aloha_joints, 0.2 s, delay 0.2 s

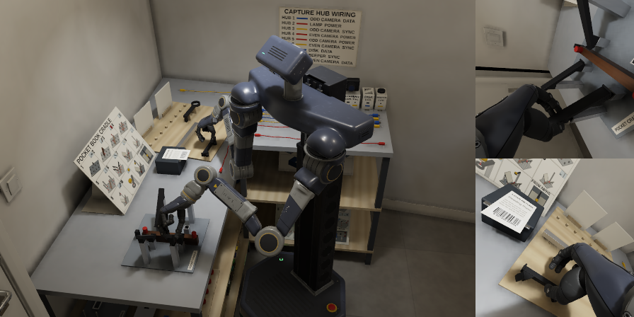R joints 90 13 19 115 26 -103 -44, 78 -553 71, 0 0 -100, 58 -82 0, 29, tips 15 25 125, 23 68 126, 6 68 125, -10 41 66, -21 39 59. L joints -2 51 -56 93 2 -91 1, 538 -28 156, 42 45 -79, -71 71 3, 15, tips 16 -31 125, 25 -61 126, 6 -61 126, -10 -43 56, -22 -41 51. Torso joints 558. Base. Camera 925 1011 1260, -44 -67 -60, -82 57 -5
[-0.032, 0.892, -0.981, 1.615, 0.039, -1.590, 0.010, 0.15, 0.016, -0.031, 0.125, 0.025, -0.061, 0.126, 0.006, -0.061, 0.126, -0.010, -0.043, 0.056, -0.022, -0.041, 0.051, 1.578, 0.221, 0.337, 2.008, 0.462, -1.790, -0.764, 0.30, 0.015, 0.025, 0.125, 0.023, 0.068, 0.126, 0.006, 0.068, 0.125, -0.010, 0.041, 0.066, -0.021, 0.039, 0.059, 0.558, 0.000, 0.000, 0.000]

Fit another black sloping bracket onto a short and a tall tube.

[-0.037, 0.892, -0.973, 1.606, 0.043, -1.594, 0.020, 0.00, 0.019, -0.051, 0.119, 0.022, -0.047, 0.121, 0.006, -0.056, 0.124, -0.010, -0.043, 0.055, -0.021, -0.041, 0.052, 1.578, 0.221, 0.337, 2.008, 0.462, -1.790, -0.764, 0.30, 0.015, 0.025, 0.124, 0.023, 0.068, 0.126, 0.006, 0.068, 0.125, -0.010, 0.041, 0.067, -0.021, 0.039, 0.059, 0.558, 0.000, 0.000, 0.000]
